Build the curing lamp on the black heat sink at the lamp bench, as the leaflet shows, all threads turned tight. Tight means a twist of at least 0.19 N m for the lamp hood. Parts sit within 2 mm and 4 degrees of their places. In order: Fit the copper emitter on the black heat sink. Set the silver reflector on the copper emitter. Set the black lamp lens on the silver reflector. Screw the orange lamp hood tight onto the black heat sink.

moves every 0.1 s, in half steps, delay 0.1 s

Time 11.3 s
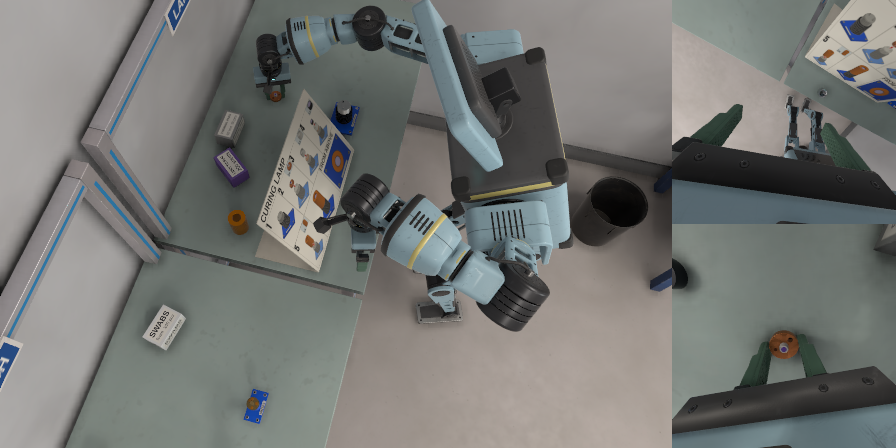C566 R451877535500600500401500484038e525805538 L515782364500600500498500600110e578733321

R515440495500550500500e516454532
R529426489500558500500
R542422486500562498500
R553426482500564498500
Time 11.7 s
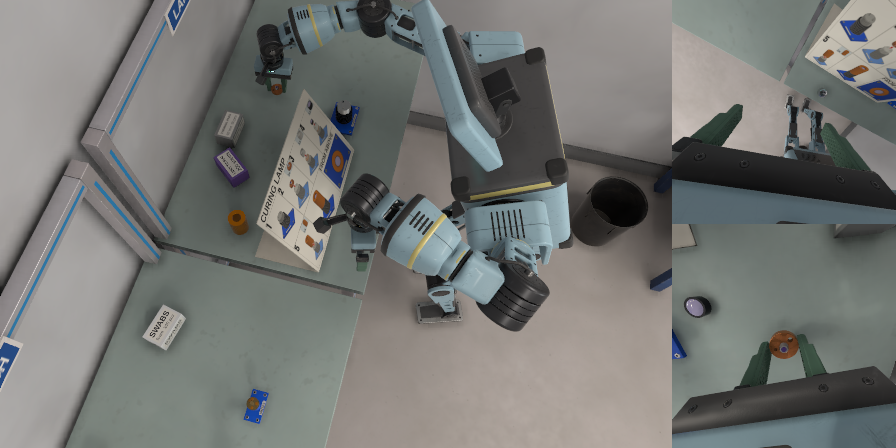C566 R454865534499600500402499519038e529796545 L515782364500600501498499600110e578733321

R561432479500564498500
R565444478500564498500
R568458477498564498500
R572472475498564498500
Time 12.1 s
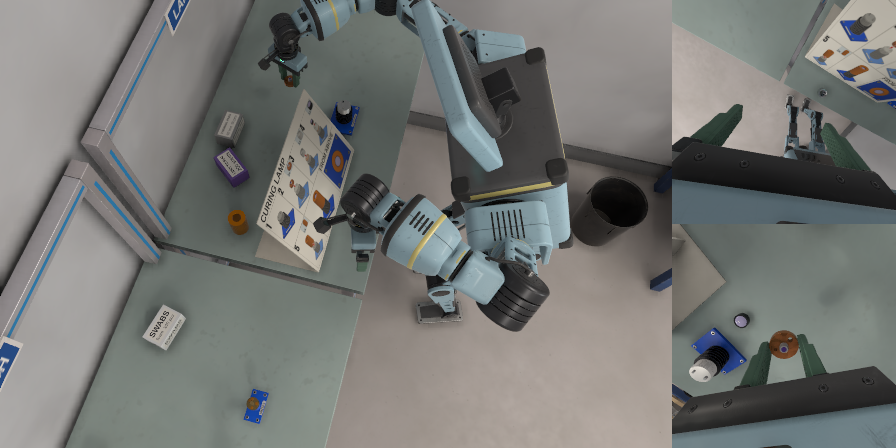C566 R467850529499600501422499563038e539787555 L515782364500600501498499600110e578733321

R577484472500564498500
R581494471500564498500e542490533
R585498470500564500500e543494531
R585498470500564500500e541498528
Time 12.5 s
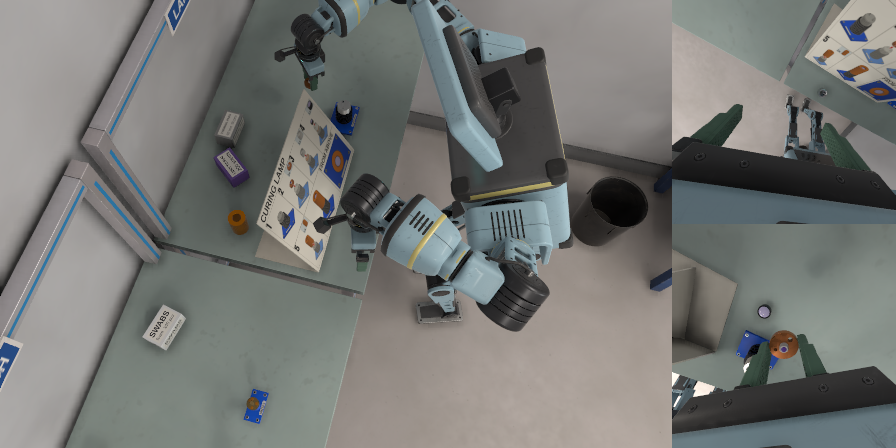C566 R483847523500600501461499592038e548785563 L515782364500600501498499600110e578734321

R579498471498562498500e536498523
R572508473498558498500
R562512477500554498500
R544520484500548498500
